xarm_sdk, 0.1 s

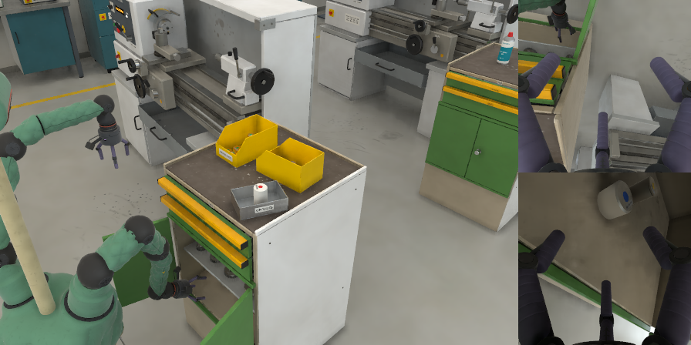R 491 -357 73, 65 -58 -49, 36 -33 87, 92. L 492 -56 740, 0 0 -100, 0 100 0, 102. Camera -917 -928 1707, 82 17 -55, 19 -98 -1
right.set_servo_cartesian([491.5, -356.8, 73.2, 119.4, -0.2, 47.8])
right.set_gripper_position(770)
left.set_servo_cartesian([492.1, -55.6, 739.6, 179.9, -0.1, -180.0])
left.set_gripper_position(850)

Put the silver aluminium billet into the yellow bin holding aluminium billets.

right.set_servo_cartesian([542.5, -395.9, 70.0, 115.9, -0.1, 46.9])
left.set_servo_cartesian([491.9, -55.6, 740.0, 179.9, -0.1, -180.0])
